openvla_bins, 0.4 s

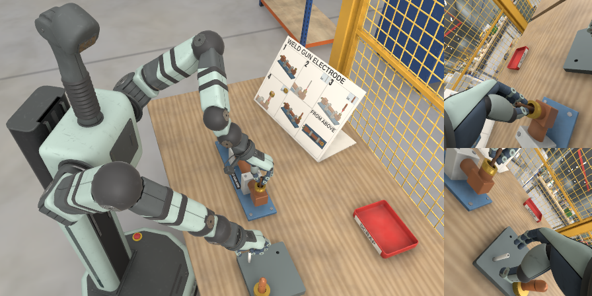R 78 284 1053, 1 69 72, 96 -22 20, 50, tips 13 8 104, 20 71 105, 5 70 105, -8 34 55. L 118 97 1156, 1 68 73, -100 -3 5, 1, tips 12 -32 105, 20 -47 106, 5 -44 105, -8 -34 55. Base. Camera 1909, -2 -68 -73

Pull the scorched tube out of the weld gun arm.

128 128 128 128 128 128 159 128 128 128 128 128 128 128 128 128 128 128 128 128 126 126 128 128 128 0 128 126 128 128 131 127 128 131 127 128 128 127 128 128 128
